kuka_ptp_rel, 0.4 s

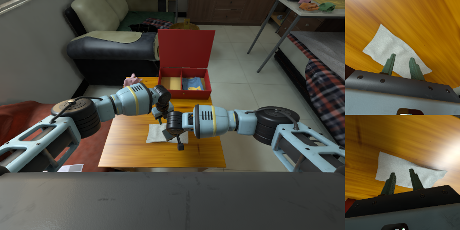R joints 94 14 -98 94 54 -77 58, 444 -11 617, 13 0 -99, -48 88 -6, 37. L joints 98 9 -94 62 77 -75 -96, 542 51 613, -10 0 -99, 49 -87 -5, 38. Torso joints 332. Base. Head 0 58. Camera 207 0 1217, 53 0 -85, 0 -100 0

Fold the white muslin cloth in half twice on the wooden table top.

R: PTP_REL {A1 -3.24, A2 -2.86, A3 2.92, A4 -2.65, A5 -3.81, A6 -1.81, A7 13.62}
L: PTP_REL {A1 -0.48, A2 -3.29, A3 0.15, A4 -4.93, A5 1.34, A6 -0.57, A7 -16.74}
